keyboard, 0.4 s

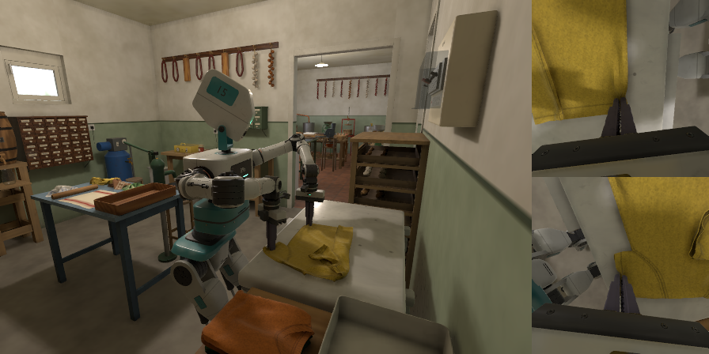R 18 523 950, -1 100 0, 57 0 -82, 4. L 206 523 1176, 0 100 0, -93 0 36, 3. Base. Camera 1388, 0 24 97, 100 1 0

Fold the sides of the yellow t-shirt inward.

R> d9 r23 s3 q5 j1 L> d3 r8 s2 i1 j2 z3
